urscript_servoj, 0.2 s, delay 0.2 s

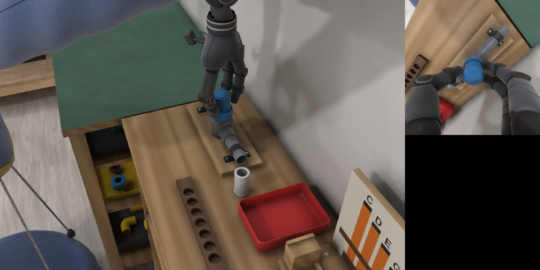R joints -46 130 46 127 -68 17 136, 604 -318 891, 0 0 -100, 91 41 0, 44, tips 0 -34 177, 15 33 178, -15 32 178. Torso joints 534. Camera 152 -950 1466, 40 64 -66, 83 -56 -3
servoj([-0.7945, 2.2701, 0.8096, 2.2206, -1.1888, 0.2982, 2.3747])
rq_move(181)
set_thumb([0.000, -0.034, 0.177])
set_index([0.015, 0.033, 0.178])
set_middle([-0.015, 0.032, 0.178])
set_torso([0.534])

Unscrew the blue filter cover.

servoj([-0.7751, 2.2772, 0.7842, 2.2257, -1.1687, 0.2967, 2.0529])
rq_move(226)
set_thumb([0.000, -0.019, 0.173])
set_index([0.015, 0.019, 0.176])
set_middle([-0.015, 0.021, 0.176])
